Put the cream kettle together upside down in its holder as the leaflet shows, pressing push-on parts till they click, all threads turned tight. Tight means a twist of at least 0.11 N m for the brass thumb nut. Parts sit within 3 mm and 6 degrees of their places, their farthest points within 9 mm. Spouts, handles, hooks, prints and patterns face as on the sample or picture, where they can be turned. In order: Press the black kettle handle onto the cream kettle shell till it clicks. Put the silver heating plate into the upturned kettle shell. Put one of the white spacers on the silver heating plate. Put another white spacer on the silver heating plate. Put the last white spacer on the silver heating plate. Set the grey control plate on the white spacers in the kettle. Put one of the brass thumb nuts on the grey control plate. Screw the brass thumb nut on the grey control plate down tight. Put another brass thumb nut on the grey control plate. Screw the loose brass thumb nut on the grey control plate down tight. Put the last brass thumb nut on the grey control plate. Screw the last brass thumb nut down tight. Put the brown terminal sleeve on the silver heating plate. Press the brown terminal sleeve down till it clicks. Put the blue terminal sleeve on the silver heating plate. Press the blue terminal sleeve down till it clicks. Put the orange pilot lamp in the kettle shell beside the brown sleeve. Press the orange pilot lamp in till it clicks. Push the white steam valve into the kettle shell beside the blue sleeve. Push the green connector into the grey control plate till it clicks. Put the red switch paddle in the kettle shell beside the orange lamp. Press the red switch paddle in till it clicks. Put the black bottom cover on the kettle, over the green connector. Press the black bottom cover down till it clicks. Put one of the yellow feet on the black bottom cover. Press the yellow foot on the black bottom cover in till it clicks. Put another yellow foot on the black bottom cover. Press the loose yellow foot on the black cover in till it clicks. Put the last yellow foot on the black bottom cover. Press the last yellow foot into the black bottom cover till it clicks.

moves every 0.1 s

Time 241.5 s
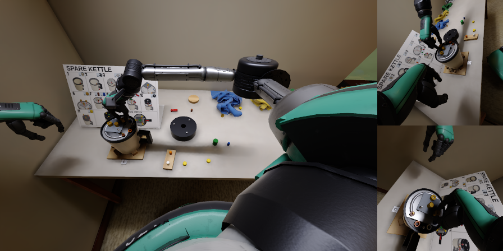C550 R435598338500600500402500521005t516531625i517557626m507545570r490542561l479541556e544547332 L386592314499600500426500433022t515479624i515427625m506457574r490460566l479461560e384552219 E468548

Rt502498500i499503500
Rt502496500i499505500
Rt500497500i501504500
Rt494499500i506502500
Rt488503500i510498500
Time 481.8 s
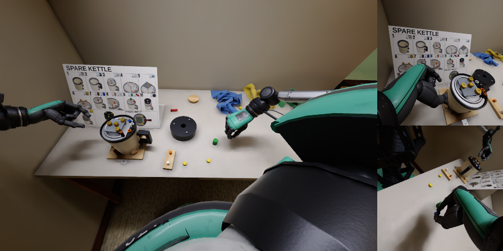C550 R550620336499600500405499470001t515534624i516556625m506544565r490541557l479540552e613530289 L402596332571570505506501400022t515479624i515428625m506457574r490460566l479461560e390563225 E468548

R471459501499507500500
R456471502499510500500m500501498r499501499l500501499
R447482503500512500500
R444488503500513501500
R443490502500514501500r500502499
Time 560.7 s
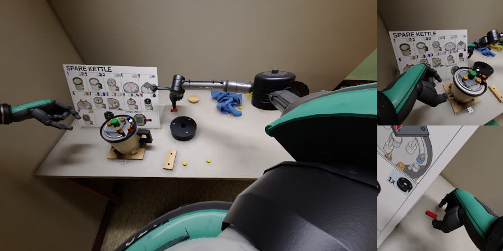C550 R480626392496600499488500599022t515521624i515572625m506544574r490540566l479539559e559555329 L396594328564577498496501400020t515477625i515429625m506457574r490460566l479461560e385549225 E468548

R499509501500498500500t500505500i500496500
R498518501500496500500
R499522501t500505500
R499519501501498500500t500505500i500496500e493505499
R500514500t500504500i500496500
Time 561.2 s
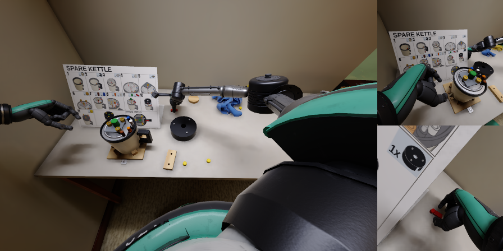C550 R480635393496600500484500599013t515528625i515568625m506544574r490540566l479539559e556558328 L396594328564577498496501400020t515477625i515429625m506457574r490460566l479461560e385549225 E468548

R500508500t500505500i500496500
R501505499t500504500i500496500
R500501500t500504500i500496500
Rt500505500i500496500
Rt500505500i500496500
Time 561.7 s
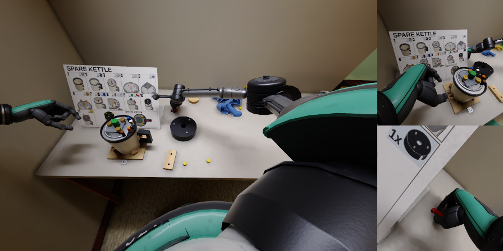C550 R480637393496600500484500599005t515533625i516562625m506544574r490540566l479539559e556558328 L396594328564577498496501400020t515478625i515429625m506457574r490460566l479461560e385549225 E468548

Rt500505500i500495500
Rt500506499
Rt500505498i500497499
Rt501511496i502491496m500500498r500500498l500500498
Rt502516494i503485494m500500497r500500497
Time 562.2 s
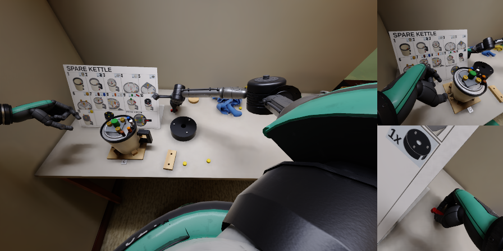C550 R480637393496600500484499599001t515536624i516560625m506544573r490540565l479539558e556558328 L396594328564577498496501400020t515477625i515429625m506457574r490460566l479461560e385549225 E468548

Rt502517494i503483494m500500497l501500497
R500499499m500500497r500500497
R500494499m500500497r500500497l501501498
R500487498m500500497l500500498
R500480491m500500497r500500497l500500498
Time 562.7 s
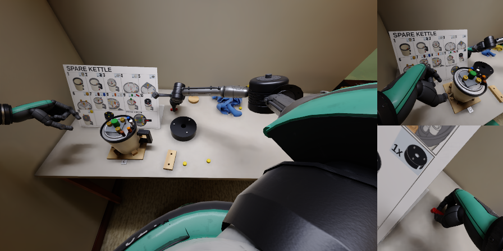C550 R480634392496600500484499599000t515536624i516559625m506544568r490540561l479540555e557558328 L396594328564577498496501400020t515477625i515429625m506457574r490460566l479461560e385549225 E468548

R500476482
R501472473m500500497r500501497l500501498
R501468466
R500467462m500500497r500501498l500501498e519486499
R498467460e515486500
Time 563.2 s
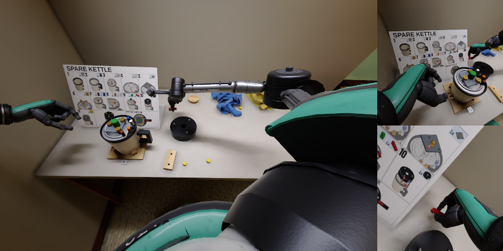C550 R480618377496600501484499599000t515536624i516559625m507544564r490541557l478541552e566552328 L396594328564577498496501400020t515477625i515429625m506457574r490460566l479461560e385549225 E468548

R495468459499500499500
R491469459499501499500m500501499r500501499l500501499
R483470461499502499500
R475474462499503499500
R469477464499504499500r499501499
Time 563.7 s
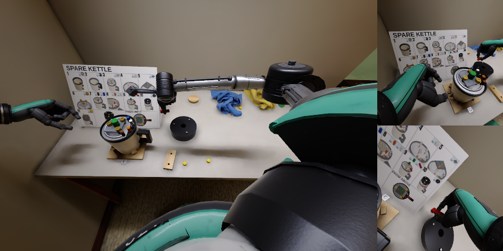C550 R472603356497600500487499599001t515536624i516559625m507545563r490542556l478542551e565549329 L396594328564577498496501400020t515477625i515429625m506457574r490460566l479461560e385549225 E468548

R466478465500505499500e460499508
R465479466500505499500e456498507
R465481466500505498500e454499504
R469487469499505498500e456502501
R472491473499504499500e461502498
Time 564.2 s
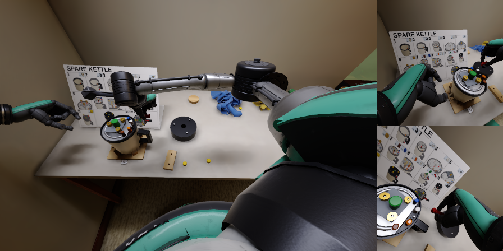C550 R456595339499600500496500600001t515536624i516559625m507545563r490543556l478542551e543549332 L396594328564577498496501400020t515477625i515429625m506457574r490460566l479461560e385549225 E468548

R478499478500504499500e468503497
R482502482500504500500
R487504487500503500500
R492503491
R496501496
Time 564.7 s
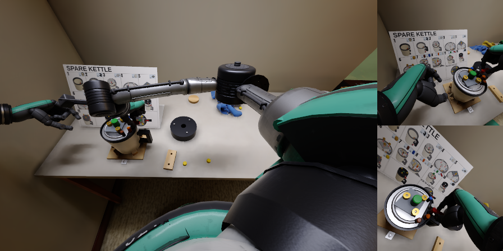C550 R449596332500600500501500600001t515536624i516559625m507545563r490543556l478542551e531551330 L396594328564577498496501400020t515477625i515429625m506457574r490460566l479461560e385549225 E468548

R499500499500500500500
hold
hold
R501501499501500500500
R501501499503500501500
R501503499503500501500
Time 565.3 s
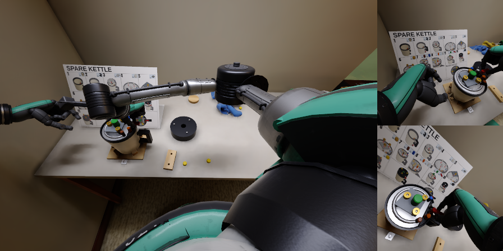C550 R449596332499600503501497600001t515536624i516559625m507545563r490543556l478542551e531551330 L396594328564577498496501400020t515477625i515429625m506457574r490460566l479461560e385549225 E468548

R501504500
R501505500
R500505500t503516494r500501500
R500505500
R500504500
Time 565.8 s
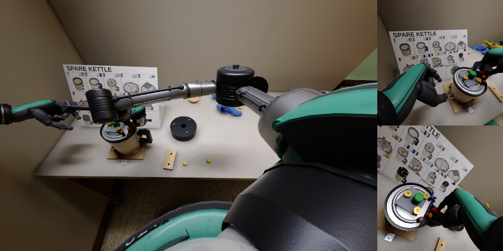C550 R449599332499600503501497600001t516537624i516559625m507545563r490543556l478542551e531552330 L396594328564577498496501400020t515478625i515429625m506457574r490460566l479461560e385549225 E468548

R501504500
R501505500
R500505500
R500505500
hold
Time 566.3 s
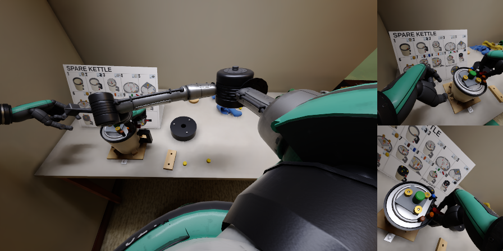C550 R449601332498600504501496600001t516536624i516559625m507545563r490543556l478542551e531553329 L396594328564577498496501400020t515477625i515429625m506457574r490460566l479461560e385549225 E468548

hold
R500500500
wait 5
Rt501509497i501491497
Rt500501500i500499500
Rt500499500i500501500
Rt500499500i500502500
Rt500498500i500502500
Rt500498500i500502500
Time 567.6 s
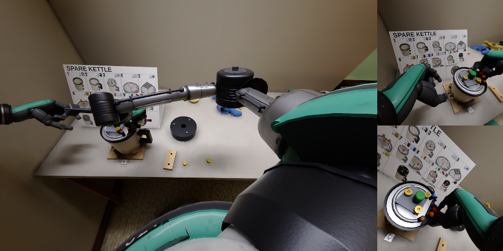C550 R449601332499600503501497600005t515534624i516562626m507545563r490543556l478542551e531553329 L396594328564577498496501400020t515478625i515429625m506457574r490460566l479461560e385549225 E468548

Rt501496500i500504500
Rt500496500i499502500m500500502r500499502l500499501
Ri499502500m500499506r500500504l501498505
Rm500499504r500499504l500499503
Rm500499507r500497504l501499505
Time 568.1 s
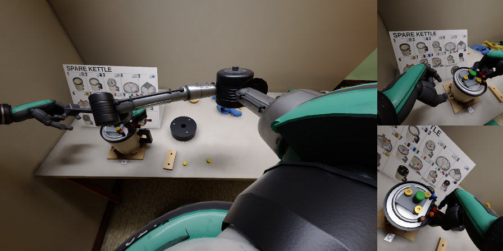C550 R449601332499600503501497600010t516530624i515565626m507544568r490542560l478540554e531553329 L396594328564577498496501400020t515478625i515429625m506457574r490460566l479461560e385549225 E468548

Rr500497504l501499504
R500499500m500500505r500499505
Rl500499502
Rm499500502r500500502l500500502
R501498499r500500501
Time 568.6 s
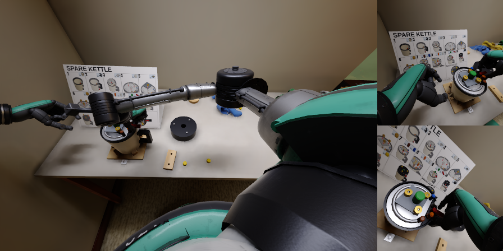C550 R449601332499600503501497600010t516529624i515565626m506544574r490540565l478539559e531553329 L396594328564577498496501400020t515477625i515429625m506457574r490460566l479461560e385549225 E468548

R501497499m500500501r500500501
R500496500
R500494500
R500490500
R500488500
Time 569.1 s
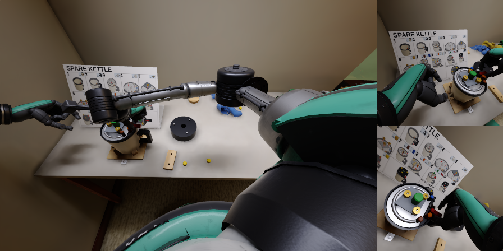C550 R449597332499600503501497600010t516529624i515565626m507544574r490540566l478539560e531553330 L396594328564577498496501400020t515477625i515429625m506457574r490460566l479461560e385549225 E468548

R500488500
R500491500
hold
hold
hold
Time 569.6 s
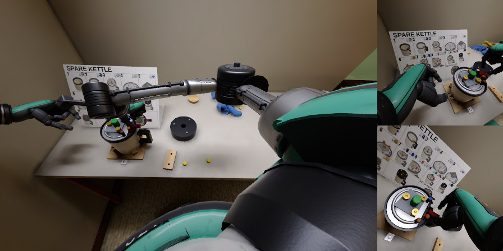C550 R449594332499600503501497600010t516529624i515565626m507544574r490540566l478539560e531551330 L396594328564577498496501400020t515477625i515429625m506457574r490460566l479461560e385549225 E468548

R500500500500491500500i500499500
R499500500500481500500
R498500501500467500500
R497500501500457499500e537489506
R497500501499452499500
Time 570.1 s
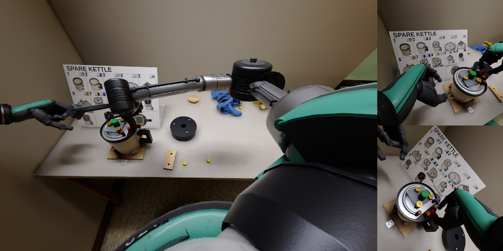C550 R447595332499600503453497588010t516529624i515564626m507544574r490540566l478539560e541549332 L396594328564577498496501400020t515477625i515429625m506457574r490460566l479461560e385549225 E468548

R497500500499450499500
R496501500499450500500e531492500
R496501501499450500500e523490500
R496500501499451500500
R496500501499454500500
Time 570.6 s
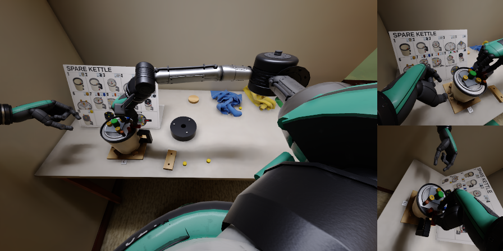C550 R446596332500600501402500520010t516529624i515564626m507544574r490540566l478539560e554544332 L396594328564577498496501400020t515477625i515429625m506457574r490460566l479461560e385549225 E468548

R497501501499470501500
R498502501499487501500
R500503500
hold
hold
hold
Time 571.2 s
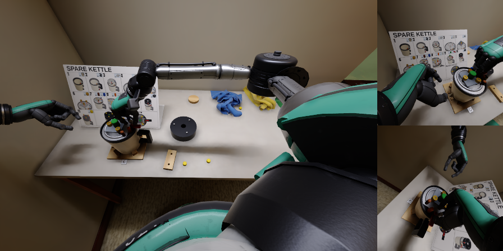C550 R445597332499600500400499501010t516529624i515564626m507544574r490540566l478539560e554545332 L396594328564577498496501400020t515478625i515429625m506457574r490460566l479461560e385549225 E468548

Rt499505500i500494500
hold
R500501501t500505500i501494500
R500503501t500505500i501494500
R500506500t500505500i501494500
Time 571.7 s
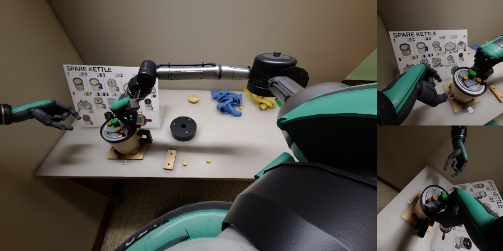C550 R445597332499600500400499501000t515536625i516556626m507544574r490540566l478539560e554545332 L396594328564577498496501400020t515478625i515429625m506457574r490460566l479461560e385549225 E468548

R500507499t500505500i501494500
R500509500t500505500i500498500
R501513500500500499500t500506499i500499499
R501516500t501506498i501493498m500500499r500500499l501500499
R501520500t501507498i501492498m500500497r500500497l501500497
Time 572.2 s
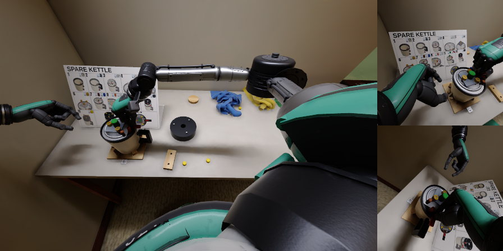C550 R444598333499600501400499501000t515538625i517551626m507544574r490540566l479539559e553546333 L395594328564577498496501400020t515478625i515429625m506457574r490460566l479461560e384549226 E468548

hold
R501519501m500500497r500500497l500500497
R501514501m500500497r500501498
R501508501
R501503501
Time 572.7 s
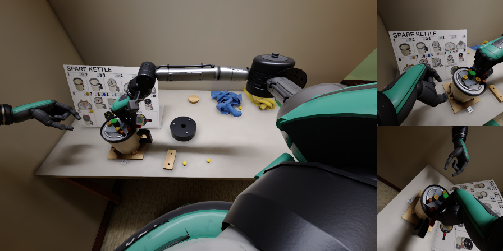C550 R445598333500600500400500501000t515538625i517551625m507544569r490541562l479539556e553546333 L396594328564577498496501400020t515477625i515429625m506457574r490460566l479461560e385549225 E468548

R501497500
R501491500
R500487500m500500499r500500499l500501499
R500490500
Re500495501
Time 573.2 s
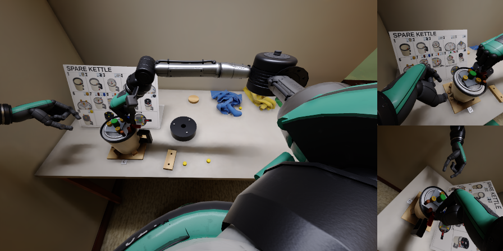C550 R445594332500600500400500501000t515539625i517550625m507544568r490541561l478540555e553544333 L396594328564577498496501400020t515477625i515429625m506457574r490460566l479461560e385549225 E468548

hold
hold
R501490500i501496499
R503480501500499501500t500496500i499505501m500500501r500500501l501500501
R510472505500497501500t500479501i498523502m500500504r500500502l501499503
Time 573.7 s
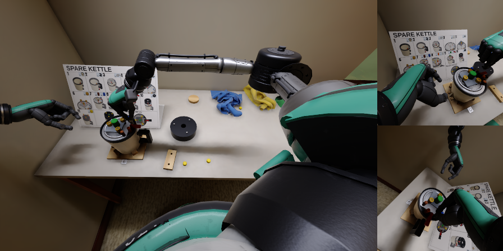C550 R446589333499600500400499500000t515537625i517552626m507544569r490541561l479540555e554542333 L396594328564577498496501400020t515477625i515429625m506457574r490460566l479461560e385549225 E468548

R520472510500494501500t500469500i498535500m500500506r500498503
R534480517499490502500t500472499i499532499r500499503l500499503
R546491522499487503500r500500502
R552498525499485504500t500494499r500500502
R552499526499485503500r500500501l500500501e536499487
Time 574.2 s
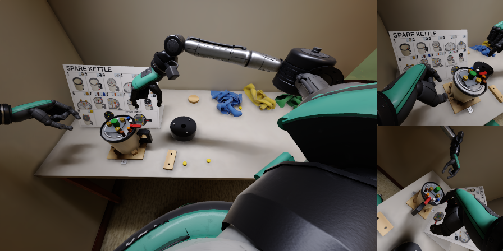C550 R466582343494600499402494479044t515507624i515587626m507544574r490540565l479539559e570541329 L396594328564577498496501400020t515478625i515429625m506457574r490460566l479461560e385549225 E468548

R552500526498485503500e530498487
R552500525498485503500e525499488
R552501525499485503500e521499489
R552503525499485502500
R549510525499486502500
